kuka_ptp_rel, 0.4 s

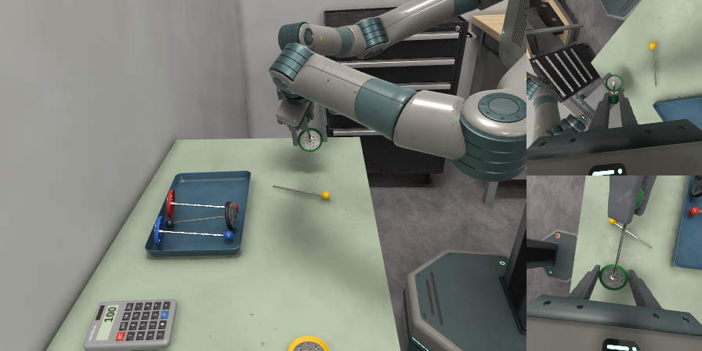R joints 66 -3 -62 69 -113 101 -32, 614 136 99, -14 16 -98, 99 12 -12, 67. L joints 63 56 -60 96 -67 73 -170, 613 233 195, 1 -71 -70, 37 66 -66, 20. Torso joints 776. Camera 508 1147 609, 20 -83 -52, -98 -19 -7

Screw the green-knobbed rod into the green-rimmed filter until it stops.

R: GRIP(56.7)
L: PTP_REL {A1 0.15, A2 0.07, A3 -0.10, A4 0.26, A5 -0.31, A6 -0.03, A7 0.09}
L: GRIP(32.8)
